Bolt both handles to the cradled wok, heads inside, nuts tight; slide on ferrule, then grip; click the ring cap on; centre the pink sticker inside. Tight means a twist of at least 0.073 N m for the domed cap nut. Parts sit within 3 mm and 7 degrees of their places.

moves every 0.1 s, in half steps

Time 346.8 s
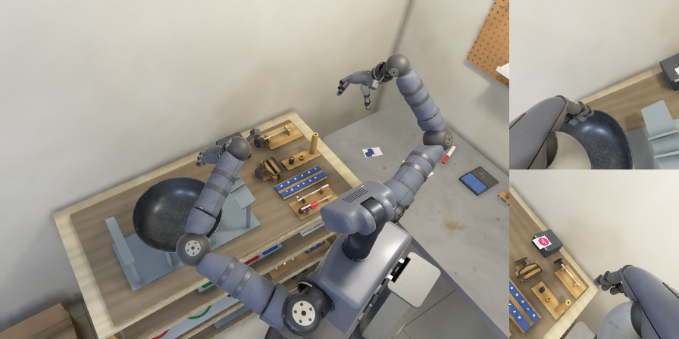C552 R590758526500600500425500566096t515488623i521606624m504606625r487607622l472604602e658767488 L472785468500600500575500434096t515512623i521394624m504394625r487393622l472396602e460764381

hold
R500494500 L500494500
R500482500e500482500 L500482500e500482500
R500468500e499468502 L501468498e498466499
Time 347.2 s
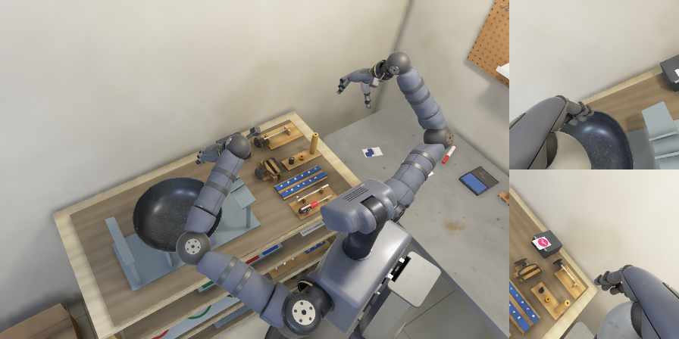C552 R590755526500600500425500566096t515488623i521606624m504606625r487607622l472604602e657765488 L472782468500600500575500434096t515512623i521394624m504394625r487393622l472396602e460762381

R501454498e500456500 L501454498e500456500
R501446498e500446496 L499446497e502452501
R500448500e500448496 L498448499e502454501
R498458499e500458500 L500458500e500460500
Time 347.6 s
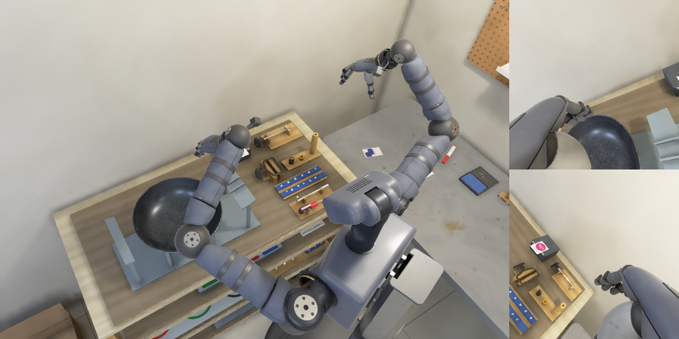C552 R590744526500600500425500566096t515488623i521606624m504606625r487607622l472604602e657754487 L472771468500600500575500434096t515512623i521394624m504394625r487393622l472396602e460752381

R498460499e500462500 L500462500e500460500
R500464500e500464500 L500464500e500462500
R501466498e500466500 L500466500e500464500
R501470498e501472503 L500470500e498468499
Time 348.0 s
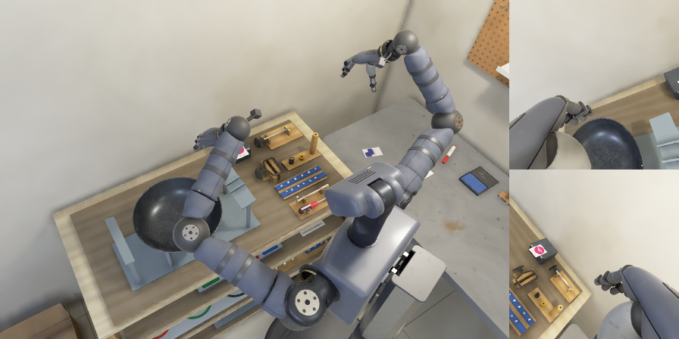C552 R590736526500600500425500566096t515488623i521606624m504606625r487607622l472604602e657746487 L472763468500600500575500434096t515512623i521394624m504394625r487393622l472396602e460744381

R500482500e500484504 L500482500e496476498
hold
hold
hold
